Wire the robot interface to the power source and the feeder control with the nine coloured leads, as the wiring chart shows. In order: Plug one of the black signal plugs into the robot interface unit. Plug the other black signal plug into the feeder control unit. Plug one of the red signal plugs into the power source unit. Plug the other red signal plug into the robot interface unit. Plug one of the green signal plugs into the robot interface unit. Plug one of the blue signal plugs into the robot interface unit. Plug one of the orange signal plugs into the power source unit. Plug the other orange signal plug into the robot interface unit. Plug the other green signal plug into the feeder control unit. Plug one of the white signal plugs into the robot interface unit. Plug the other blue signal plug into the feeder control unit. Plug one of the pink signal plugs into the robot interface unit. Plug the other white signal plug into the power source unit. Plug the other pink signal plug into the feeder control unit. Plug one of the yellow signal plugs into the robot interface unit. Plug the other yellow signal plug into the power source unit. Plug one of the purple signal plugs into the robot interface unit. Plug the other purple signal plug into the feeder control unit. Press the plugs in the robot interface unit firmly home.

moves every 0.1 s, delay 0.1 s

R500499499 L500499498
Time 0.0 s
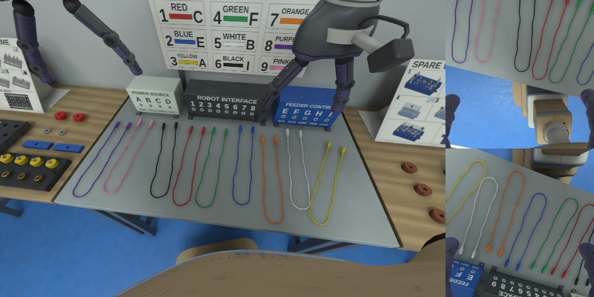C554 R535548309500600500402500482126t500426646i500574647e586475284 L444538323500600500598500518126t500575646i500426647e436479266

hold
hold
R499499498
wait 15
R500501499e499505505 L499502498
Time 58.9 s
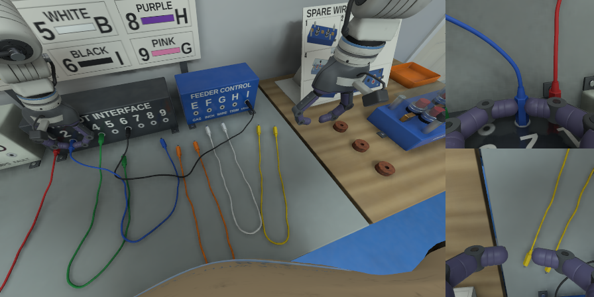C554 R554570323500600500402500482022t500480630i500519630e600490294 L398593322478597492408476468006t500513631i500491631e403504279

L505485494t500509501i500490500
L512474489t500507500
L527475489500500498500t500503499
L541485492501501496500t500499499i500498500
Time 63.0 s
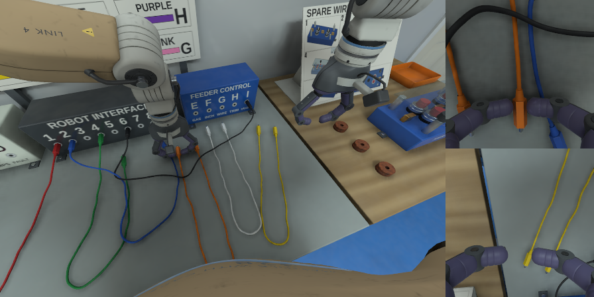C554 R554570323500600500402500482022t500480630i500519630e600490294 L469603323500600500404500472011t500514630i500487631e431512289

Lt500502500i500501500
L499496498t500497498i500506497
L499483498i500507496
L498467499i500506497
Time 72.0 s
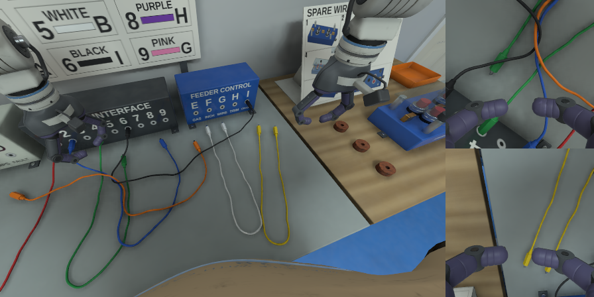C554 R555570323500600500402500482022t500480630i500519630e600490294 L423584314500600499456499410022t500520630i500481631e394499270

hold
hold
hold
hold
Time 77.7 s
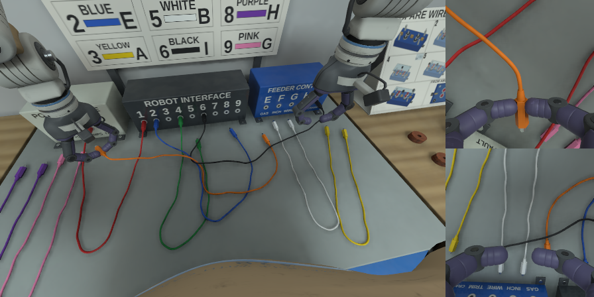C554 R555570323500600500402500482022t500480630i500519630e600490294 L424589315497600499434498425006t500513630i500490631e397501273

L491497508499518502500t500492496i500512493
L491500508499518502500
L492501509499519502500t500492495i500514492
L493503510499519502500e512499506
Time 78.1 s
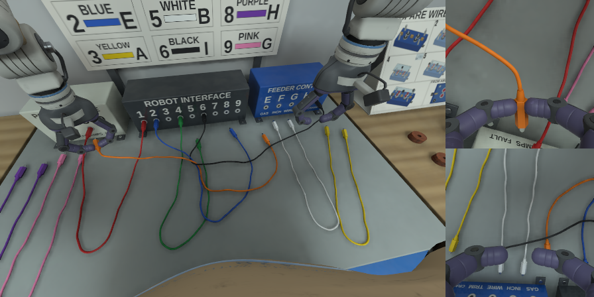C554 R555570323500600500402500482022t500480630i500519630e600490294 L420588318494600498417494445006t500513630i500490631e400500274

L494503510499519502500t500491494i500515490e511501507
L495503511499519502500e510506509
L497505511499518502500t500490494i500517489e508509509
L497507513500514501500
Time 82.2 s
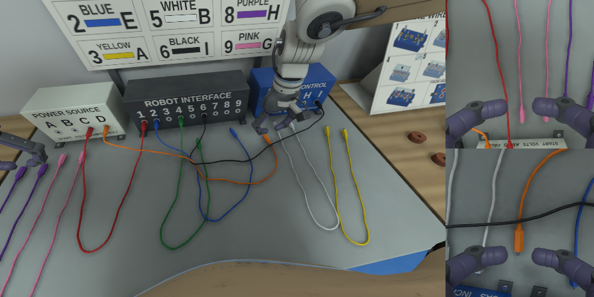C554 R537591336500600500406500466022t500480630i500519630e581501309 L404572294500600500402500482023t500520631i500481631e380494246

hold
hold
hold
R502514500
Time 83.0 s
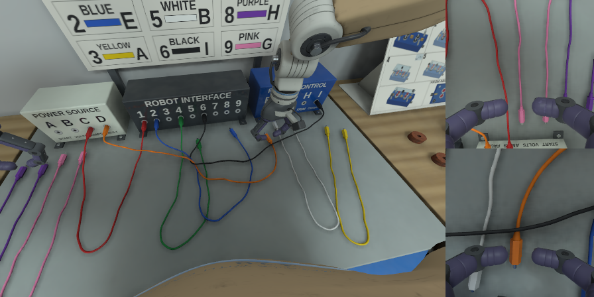C554 R537600336501600500406500466022t500480630i500519630e580506311 L404572294500600500402500482023t500520631i500481631e380494246

hold
hold
hold
hold
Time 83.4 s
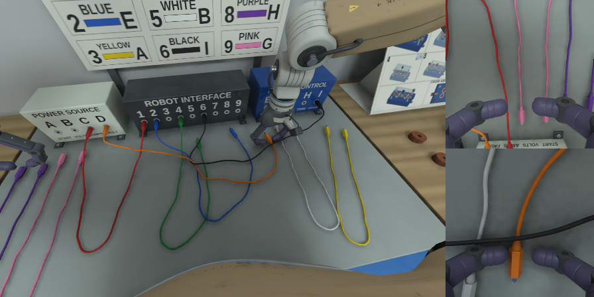C554 R537604336500600500406500466022t500480630i500519630e580507312 L404572294500600500402500482023t500520631i500481631e380494246

Rt500505500i500495500
hold
Ri500495500
Rt500503500i500495500
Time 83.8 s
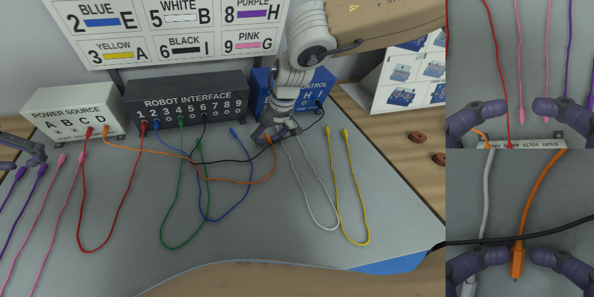C554 R537603336500600500406500466015t500484630i500516630e580507312 L404572294500600500402500482023t500520631i500481631e380494246

Rt500503500i500495500
Rt500498500i500498500
Rt500503497i500493496
Rt500502498i500495497
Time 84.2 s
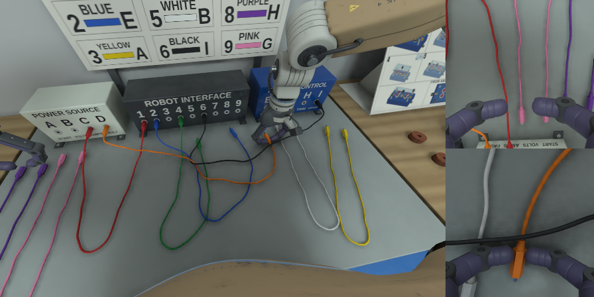C554 R537603336500600500406500466010t500486631i500513631e580507312 L404572294500600500402500482023t500520631i500481631e380494246

R501497499t500504498
R501484499
R500470499500500501500i500497499
R499457499499501503500t500503499i500495498
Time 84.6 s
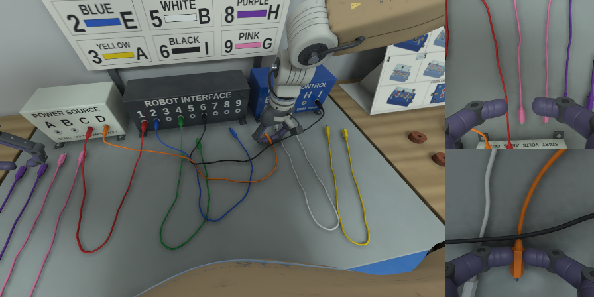C554 R537601336500600500406500466007t500487629i500510629e580506311 L404572294500600500402500482023t500520631i500481631e380494246

R494453499498503505500t500504499i500494498
R477466499498505506500t500505498i500493497
R458484498498505506500i500492496e474497502
R448496498498505506500t500506497i500491495e466504506
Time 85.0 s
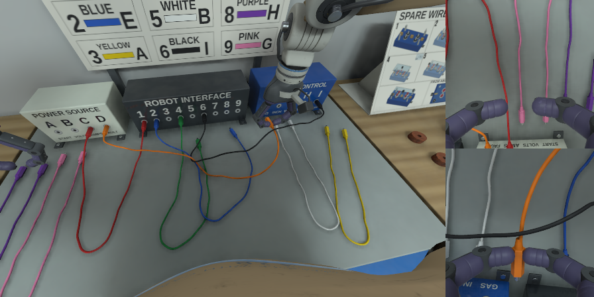C554 R533585336494600499405494470006t500487630i500510630e582499308 L404572294500600500402500482023t500520631i500481631e380494246

R446498498498505507500t500507496i500490494e465507506
R447499498498505507500i500489494
R449502500499505508500
R462513510499504507500t500508496i500487493
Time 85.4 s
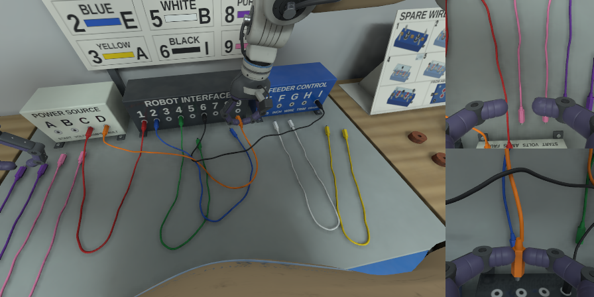C554 R510584336485599496404485477006t500487630i500510630e568501309 L404572294500600500402500482023t500520631i500481631e380494246

R476522521499504507500
R488522524t500510495i500486492
R496515520t500510494i500485491
R499507511t500511493i500483489
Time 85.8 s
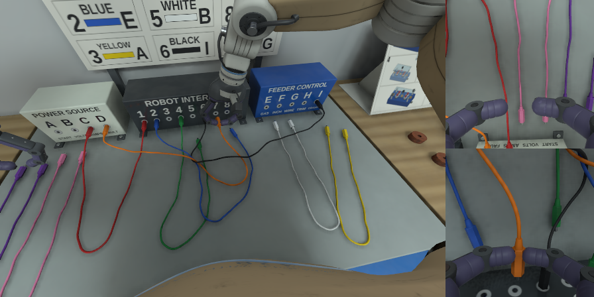C554 R498591342477597495404477482006t500488630i500510631e558509312 L405572294500600500402500482023t500520631i500481631e380494246

R501502504
hold
Rt500512492i500481487
hold
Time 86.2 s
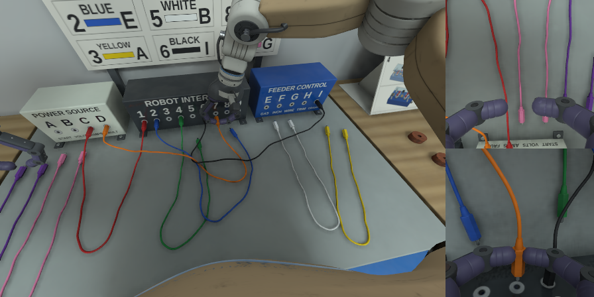C554 R497593345477597496404477482006t500488630i500510631e556511313 L405572294500600500402500482023t500520631i500481631e380494246

Rt500513491i500480486
R501498500
R500498503t500514491i500479485
R500499506
R500499508t500515490i500477484
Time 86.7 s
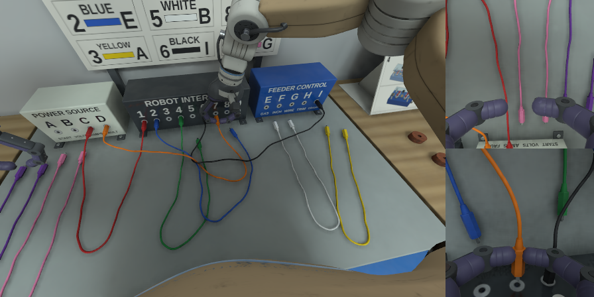C554 R497593346477597496404477482006t500488630i500510631e556511313 L404572294500600500402500482023t500520631i500481631e380494246

R500499509
R499499510t500515489i500476482
R499499511
Rt500516489i500475481
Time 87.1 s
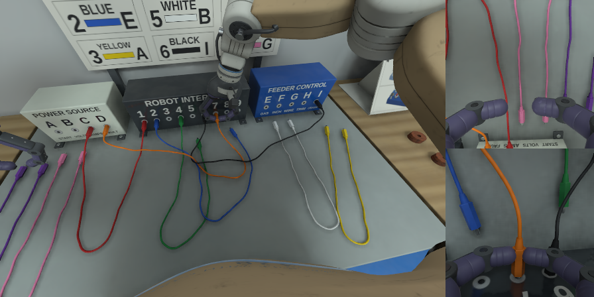C553 R496593350477597495404477482005t500488630i500510631e552513313 L404572294500600500402500482023t500520631i500481631e380494247

hold
Rt500517488i500474480
hold
Rt500514491i500479485
R501499502t500505497i500492496
R501499499t500499500i500501500
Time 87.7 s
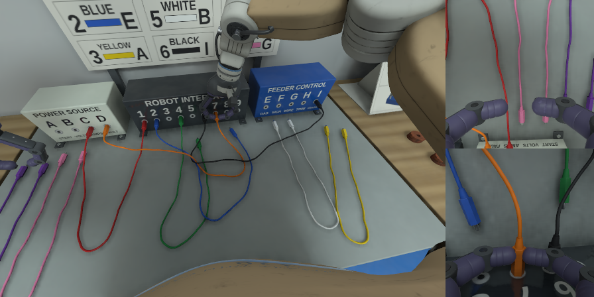C553 R496593351477597495404477482005t500488630i500510631e551513313 L404572295500600500402500482023t500520631i500481631e380494248

Rt500497500i500503500
R502497498t500495500i500505500
R504487494t500491501i500510500
R509476489t500494500i500508500
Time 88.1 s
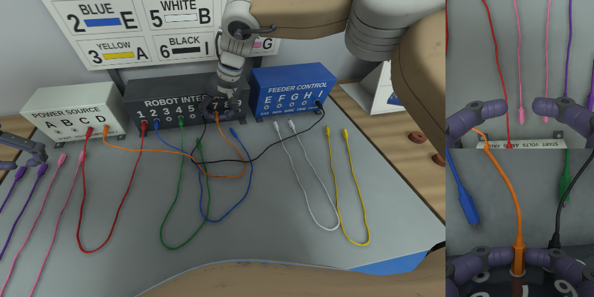C554 R496593350477597496404477482011t500485630i500513631e552513312 L404572294500600500402500482023t500520631i500481631e380494246

R518475482501499496500t500498500i500504500
R527482478501497491500
R533491478502495487500e505479491
R535497480502495486500
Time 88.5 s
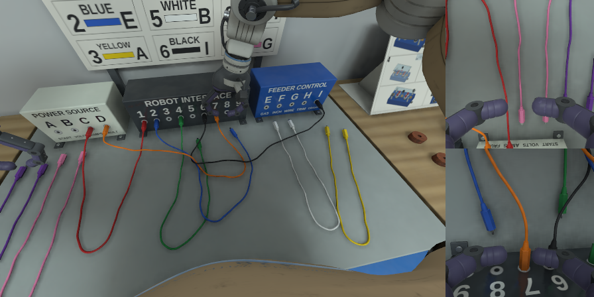C554 R503585344482598497404482480023t500480630i500519631e558505310 L405572294500600500402500482023t500520631i500481631e380494246

R535499482502496488500
R530500485501497492500
R519499490500498495500
hold
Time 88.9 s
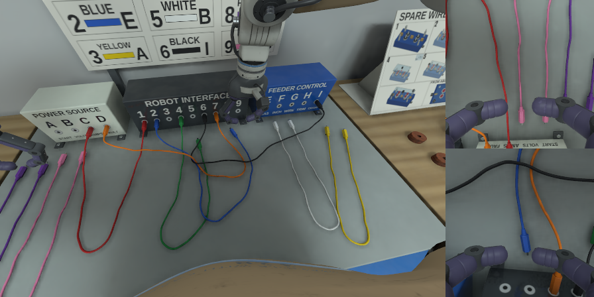C554 R517584338498600500403498474022t500480631i500519631e563499308 L405572294500600500402500482023t500520631i500481631e380494246

hold
R501500499500500500500
hold
hold
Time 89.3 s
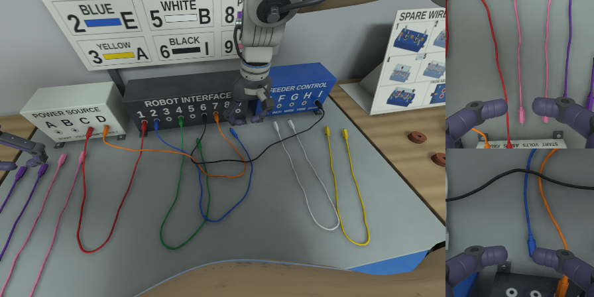C554 R518584337500600500404500473022t500480631i500519631e563498308 L404572294500600500402500482023t500520631i500481631e380494246

B500501500
B500509500
B500524501
B499539501
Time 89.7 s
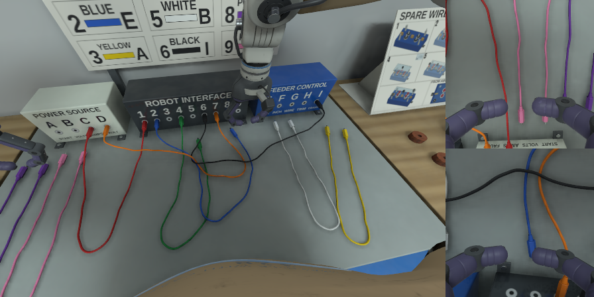C554 R518585337500600500404500473022t500480631i500519631e562498307 L404572294500600500402500482023t500520631i500481631e379494246

B499550500
B499554500
B499553501
B500546501
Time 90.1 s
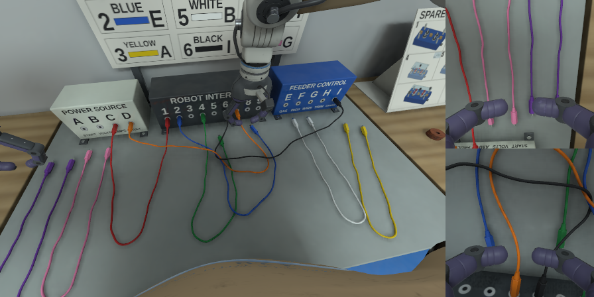C554 R518584337500600500404500473022t500480631i500519631e564498308 L404572294500600500402500482023t500520631i500481631e380494246

B500533500
B500516500
L505497499
hold
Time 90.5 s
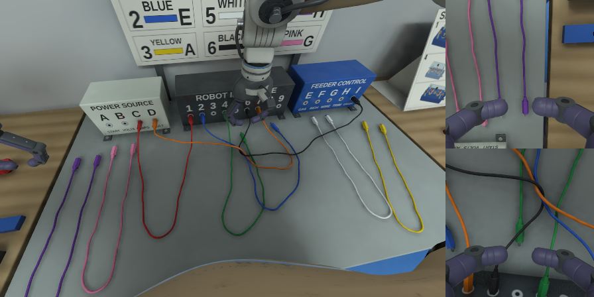C554 R519584337500600500404500473022t500480631i500519631e566498308 L406572294500600500402500482023t500520631i500481631e382493247

hold
R497498498
hold
hold
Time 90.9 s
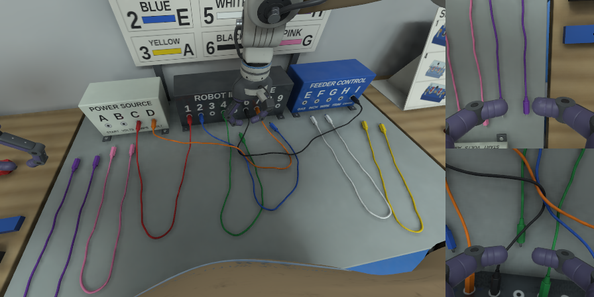C554 R518584337500600500404500473022t500480631i500519631e563498308 L404572294500600500402500482023t500520631i500481631e380494246

hold
R504509488
R507521477
R509530474500499500500
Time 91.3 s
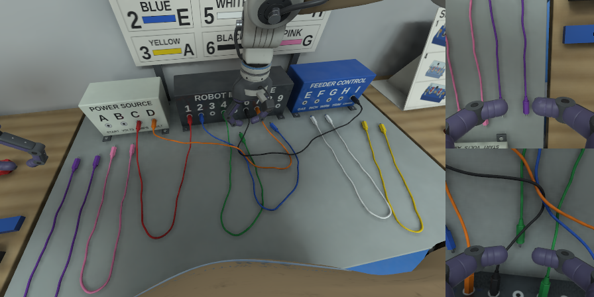C554 R518586335500600500404500473022t500480631i500519631e564499308 L405572294500600500402500482023t500520631i500481631e380494246

R508533477
R505531486
R502524495
R500514502
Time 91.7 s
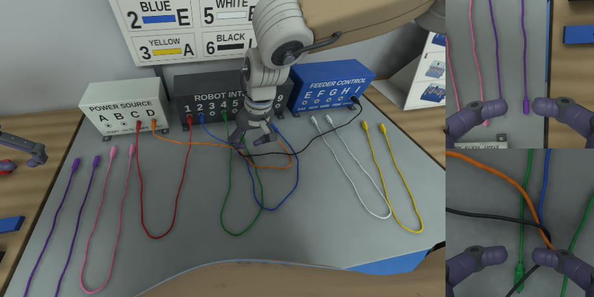C554 R521599327500600500404500473022t500480631i500519631e568506312 L404572294500600500402500482023t500520631i500481631e380494246

R499505505
R498500509
R497500513
R497499514
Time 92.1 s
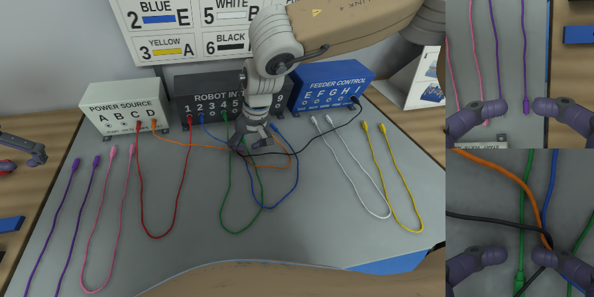C554 R520603329500600500404500472022t500480631i500519630e567509313 L404572294500600500402500482023t500520631i500481631e380494246

R497499514
R497499514
R497499514
R498500508
